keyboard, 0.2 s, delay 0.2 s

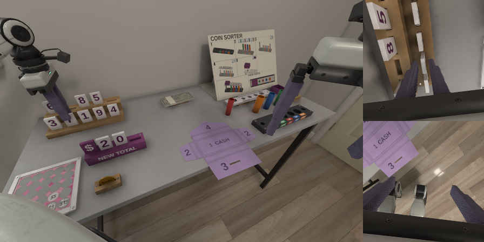R 253 207 191, 0 100 0, 91 0 -41, 128. L -422 324 415, 0 100 0, 41 0 -91, 25. Base. Camera 394, 0 65 76, 100 0 0

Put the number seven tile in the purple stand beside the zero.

L> f1 x25
